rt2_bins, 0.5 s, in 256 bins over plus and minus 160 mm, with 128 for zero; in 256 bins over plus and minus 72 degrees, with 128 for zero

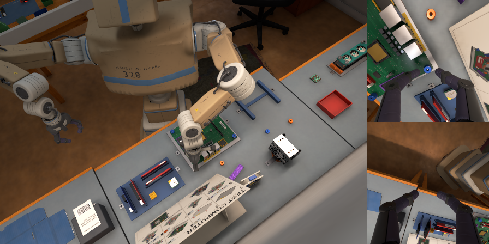R 309 -331 992, 0 0 -100, -71 70 0, 38, tips 0 -28 146, 0 27 147. L 418 158 860, 0 0 -100, 100 4 0, 31, tips 0 24 146, 0 -24 147. Base. Camera 762 171 1866, -47 -4 -88, 6 99 -8

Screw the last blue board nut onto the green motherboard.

0 128 128 128 128 128 128 177 128 128 128 128 128 128 143 167 153 128 128 159 192 128 128 128 128 128 128 128 128 128
